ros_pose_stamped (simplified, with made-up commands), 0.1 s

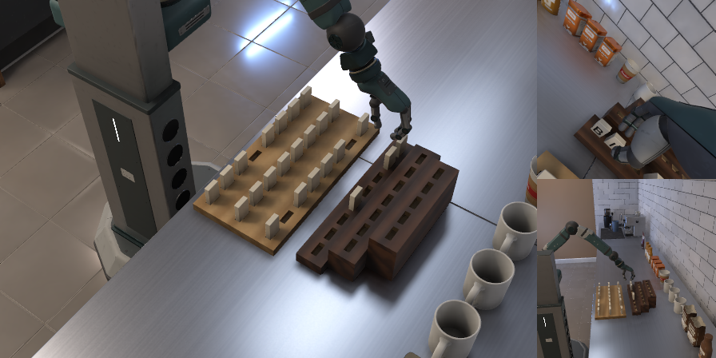R 49 -636 976, -3 1 -100, 0 -100 -1, 27, tips 15 26 124, 24 68 126, 6 68 125. Base. Camera -971 -1090 2099, 52 39 -76, 58 -81 -2
pose: {position: {x: 0.0491, y: -0.6363, z: 0.9757}, orientation: {x: -1.000, y: -0.001, z: 0.015, w: 0.006}}
gripper: {position: 0.0266}
thumb: {thumb_x: 0.0150, thumb_y: 0.0260, thumb_z: 0.1241}
index: {index_x: 0.0240, index_y: 0.0676, index_z: 0.1256}
middle: {middle_x: 0.0063, middle_y: 0.0675, middle_z: 0.1254}
base: {forward: 0.0000, left: 0.0000, turn_left: 0.000}

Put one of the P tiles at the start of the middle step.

pose: {position: {x: 0.0740, y: -0.5952, z: 0.9715}, orientation: {x: -1.000, y: 0.003, z: -0.001, w: 0.005}}
gripper: {position: 0.0265}
thumb: {thumb_x: 0.0151, thumb_y: 0.0258, thumb_z: 0.1241}
index: {index_x: 0.0241, index_y: 0.0682, index_z: 0.1256}
middle: {middle_x: 0.0064, middle_y: 0.0678, middle_z: 0.1253}
base: {forward: 0.0001, left: 0.0000, turn_left: 0.000}
